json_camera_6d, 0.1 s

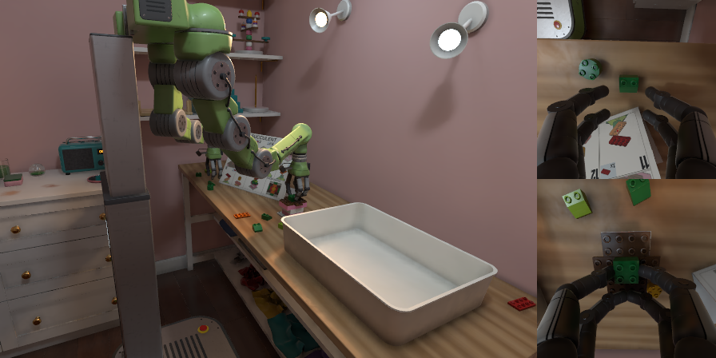R 118 68 1346, -3 95 30, -49 -27 83, 25, tips 18 -20 146, 18 21 146, -18 6 141, -18 -5 141. L -285 -21 1694, -3 95 31, -46 -28 84, 47, tips 18 32 147, 18 -31 146, -18 -31 146, -18 31 147. Base. Camera 562, 3 -95 -31
{"right": {"position": [0.118, 0.068, 1.346], "rotation": [-0.872, 0.123, -0.474, -0.489, -0.274, 0.828], "gripper": 0.025, "thumb": [0.018, -0.020, 0.146], "index": [0.018, 0.021, 0.146], "middle": [-0.018, 0.006, 0.141], "ring": [-0.018, -0.005, 0.141]}, "left": {"position": [-0.285, -0.021, 1.694], "rotation": [-0.887, 0.118, -0.447, -0.462, -0.285, 0.840], "gripper": 0.047, "thumb": [0.018, 0.032, 0.147], "index": [0.018, -0.031, 0.146], "middle": [-0.018, -0.031, 0.146], "ring": [-0.018, 0.031, 0.147]}, "base": [0.000, 0.000, 0.000]}

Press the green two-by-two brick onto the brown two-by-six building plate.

{"right": {"position": [0.118, 0.069, 1.346], "rotation": [-0.872, 0.124, -0.473, -0.488, -0.273, 0.829], "gripper": 0.010, "thumb": [0.018, 0.002, 0.137], "index": [0.018, -0.011, 0.132], "middle": [-0.018, -0.008, 0.134], "ring": [-0.018, 0.009, 0.134]}, "left": {"position": [-0.285, -0.012, 1.698], "rotation": [-0.882, 0.120, -0.455, -0.470, -0.283, 0.836], "gripper": 0.047, "thumb": [0.018, 0.032, 0.147], "index": [0.018, -0.031, 0.146], "middle": [-0.018, -0.031, 0.146], "ring": [-0.018, 0.031, 0.147]}, "base": [0.000, 0.000, 0.000]}
